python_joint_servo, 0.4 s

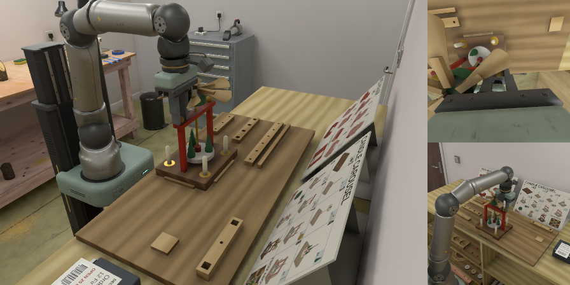R joints 41 9 34 81 -4 91 -8, 480 -92 1057, 0 3 -100, 0 -100 -3, 24. Torso joints 318. Base. Camera 903 -687 1381, -42 77 -48, 88 48 -1
arm.servo_j([0.720, 0.165, 0.591, 1.421, -0.064, 1.587, -0.132])
arm.gripper.move(0.024)
torso.move(0.318)
base.move(0.000, 0.000, 0.000)

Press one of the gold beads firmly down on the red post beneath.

arm.gripper.move(0.000)
